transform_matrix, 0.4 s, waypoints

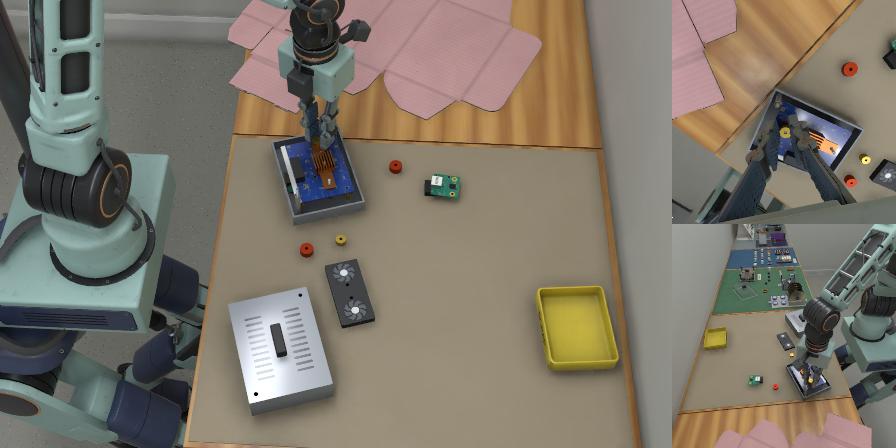R 327 221 62, 0 0 -100, 85 -53 0, 15. Base. Camera 417 -712 1176, -4 56 -82, 100 6 -1
matrix: 0.526 0.851 0.002 0.327 0.851 -0.526 0.003 0.221 0.004 0.000 -1.000 0.062; gripper: 0.015
base: 0.000 0.000 0.000

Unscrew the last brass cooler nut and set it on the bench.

matrix: -0.259 0.966 0.000 0.321 0.966 0.259 0.004 0.222 0.004 0.001 -1.000 0.062; gripper: 0.000
